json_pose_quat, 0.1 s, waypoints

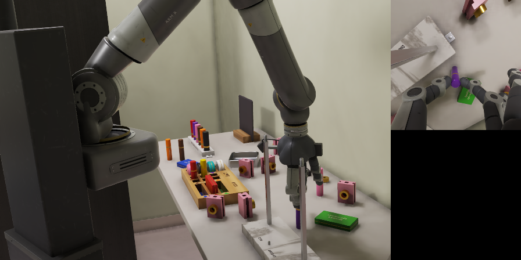R 488 -228 93, 5 1 -100, 93 36 5, 15, tips 0 -21 175, 30 113 166, 0 18 177, -30 109 169. Base. Camera -485 -940 593, 64 73 -24, 73 -67 -8
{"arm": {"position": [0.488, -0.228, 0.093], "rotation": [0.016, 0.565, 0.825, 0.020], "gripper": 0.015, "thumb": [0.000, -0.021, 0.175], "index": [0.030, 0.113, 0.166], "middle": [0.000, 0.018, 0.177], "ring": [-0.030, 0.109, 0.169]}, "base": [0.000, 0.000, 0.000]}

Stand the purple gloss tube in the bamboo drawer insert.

{"arm": {"position": [0.488, -0.229, 0.094], "rotation": [0.013, 0.563, 0.826, 0.021], "gripper": 0.001, "thumb": [0.000, -0.013, 0.172], "index": [0.030, 0.105, 0.171], "middle": [0.000, 0.006, 0.173], "ring": [-0.030, 0.109, 0.170]}}
